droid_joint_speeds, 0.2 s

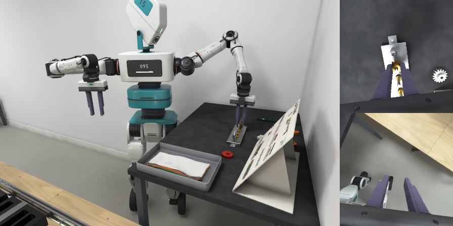R joints 94 51 -80 120 99 -100 67, 382 -204 183, 0 -1 -100, 4 -100 1, 40. L joints 34 127 -76 120 -75 47 -31, 174 554 54, 0 0 -100, 36 93 0, 20. Torso joints 392. Base. Camera 1315 287 538, -93 -12 -35, -11 99 -3

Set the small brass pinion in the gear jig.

[0.00, -0.01, 0.00, 0.00, 0.00, 0.00, 0.00, 0.69, -0.01, -0.01, -0.02, 0.00, -0.02, -0.03, 0.01, 1.00, 0.000, 0.000, 0.000, 0.00]
